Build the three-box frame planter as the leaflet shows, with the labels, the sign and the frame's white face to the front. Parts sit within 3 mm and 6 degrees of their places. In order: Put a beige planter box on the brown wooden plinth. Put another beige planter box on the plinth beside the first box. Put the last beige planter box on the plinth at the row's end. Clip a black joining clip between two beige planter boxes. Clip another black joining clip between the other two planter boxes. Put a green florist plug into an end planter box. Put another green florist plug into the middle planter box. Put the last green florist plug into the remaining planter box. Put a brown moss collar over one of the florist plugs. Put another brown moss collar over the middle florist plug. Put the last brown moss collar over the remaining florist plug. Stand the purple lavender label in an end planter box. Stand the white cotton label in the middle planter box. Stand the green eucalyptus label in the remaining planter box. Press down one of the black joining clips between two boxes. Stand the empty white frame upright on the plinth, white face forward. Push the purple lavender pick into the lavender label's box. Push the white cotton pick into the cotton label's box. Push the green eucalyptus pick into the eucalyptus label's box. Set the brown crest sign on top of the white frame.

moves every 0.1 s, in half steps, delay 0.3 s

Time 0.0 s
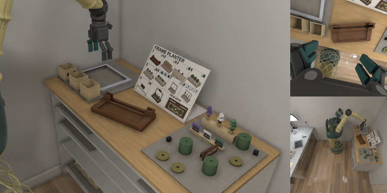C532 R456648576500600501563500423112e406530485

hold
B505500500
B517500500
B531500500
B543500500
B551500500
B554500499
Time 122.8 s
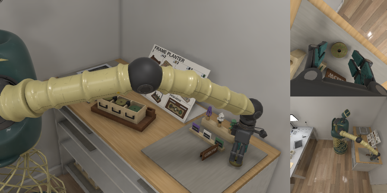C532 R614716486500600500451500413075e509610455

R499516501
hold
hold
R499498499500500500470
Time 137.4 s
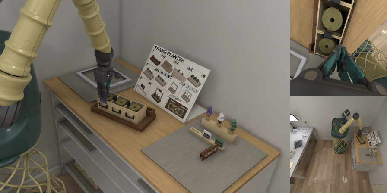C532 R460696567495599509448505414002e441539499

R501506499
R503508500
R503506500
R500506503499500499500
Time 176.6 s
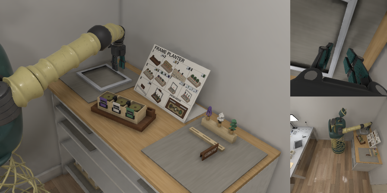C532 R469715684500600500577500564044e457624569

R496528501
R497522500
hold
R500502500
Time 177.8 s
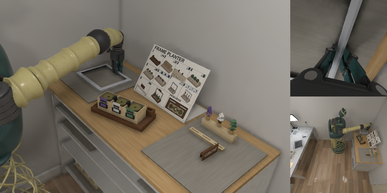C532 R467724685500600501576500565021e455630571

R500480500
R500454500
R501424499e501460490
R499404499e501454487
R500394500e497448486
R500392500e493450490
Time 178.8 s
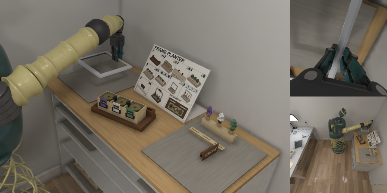C532 R467697685500600501576500565021e455616568

R500392500e479466499
R500392500500500500500e476464499
R501396490506500500500e497452480
R506406480513498499500
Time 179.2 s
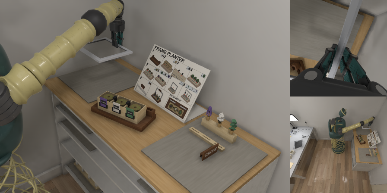C532 R467673685500600501576500565021e452606566

R511438463523496500500
R511470452531496503500
R513488445535496504500e572424377
R514496435538494504500e567430367
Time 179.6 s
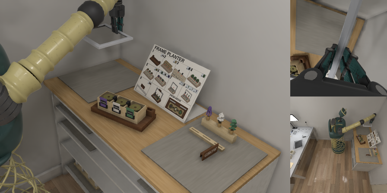C532 R468651683501600506576496565021e451594561

R513498431541494504500
R517498426544494504500
R518498428544494507500
R517500429544492507500
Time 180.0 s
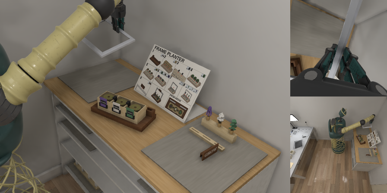C532 R470647672501595532574478564021e465577534

R514500429544492507500
R514498429544494507500
R517498426544496504500
R517500421542496500500
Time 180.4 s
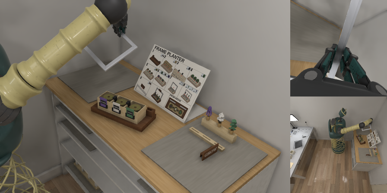C532 R474646656497579562572459556021e479572504

R514500424535496496500
R510500436521500490500
R510500448513506487500e407398503
R511498452510508484500e414416507
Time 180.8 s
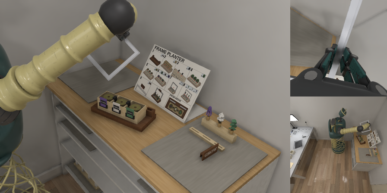C532 R477646640493553584570443542021e485571480

R517500446510508482500e414426510
R522502432508512475500e391418524
R522502424510516467500e376418537
R517500426507518465500e379430548
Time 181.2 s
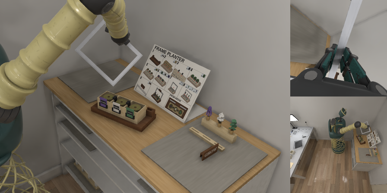C532 R479645627500541591565431531021e469553476

R518500431507520465500e388446553
R522502429506520466500e407462554
R522502429507520467500e425476553
R520500432510520467500e445488550
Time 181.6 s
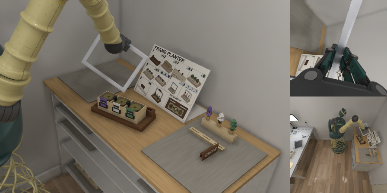C532 R484645610517532593550416520021e445537482

R517502432510518465500
R517504432511518466500
R514516438511516472500
R507536445508512477500
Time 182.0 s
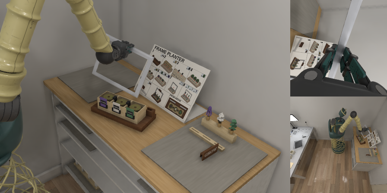C532 R488645594538519591529405508021e429531493

R503546460507508484500
R497544477
R496534490e535524518
R496516499500500500500e518512507
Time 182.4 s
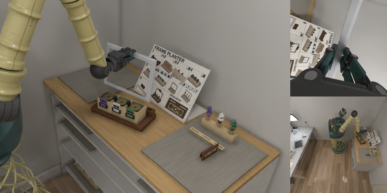C532 R491648579550503586507400499021e429534503

Re506504503
R499500501
hold
R499502501
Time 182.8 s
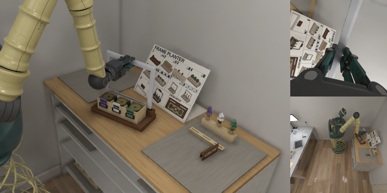C532 R491655576552500586504400497021e437539507

R500504503
R499508504501498499500
R499510504
R500510503501498499500
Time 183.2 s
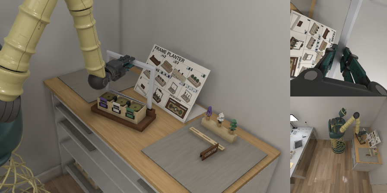C532 R491655576552500586504400498021e437539507

R499508501
R499508499
R501510499
R504510499
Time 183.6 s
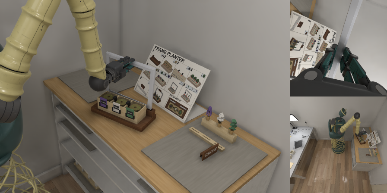C532 R491657577551499586503400497021e439541509

R504510499
R503508497
R504508496
R504508499499500499500
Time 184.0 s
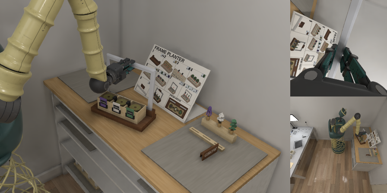C532 R491660577551499586503400497021e441543511

R499508501
R494508503497500494500
R494508503497500494500
R494508503
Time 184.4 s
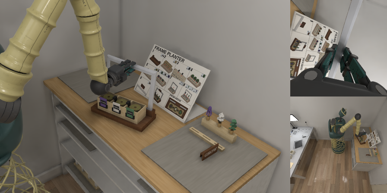C532 R492661576550499586504400496021e444545511

R494508503499500496500
R493508504499500496500
R493508504497500497500
R494508503
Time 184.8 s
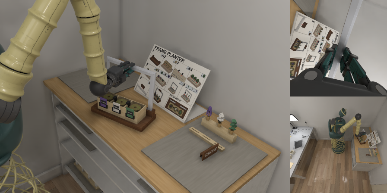C532 R491663577550499586502400497021e444546514

R497508500
R500508500
R500510500
R500510500
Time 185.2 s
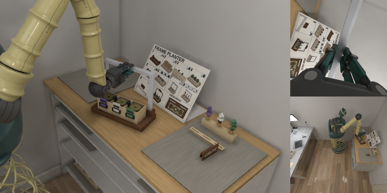C532 R490665578551499586500400499021e444547517

R499510501e510508501
R500508500e511508500
R499508499e510508504
R500508500e509508506
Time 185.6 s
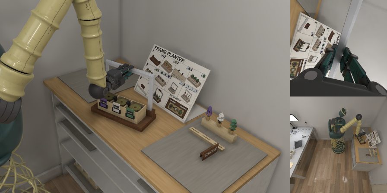C532 R490668578551499586500400499021e446549519

R499510501
R500500500500500500500
hold
R499500501
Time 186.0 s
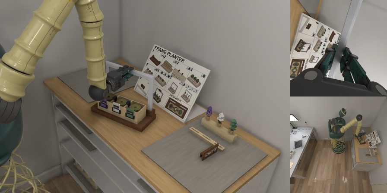C532 R490669578551498586499400499021e448551519

hold
hold
hold
R500500500499500501521
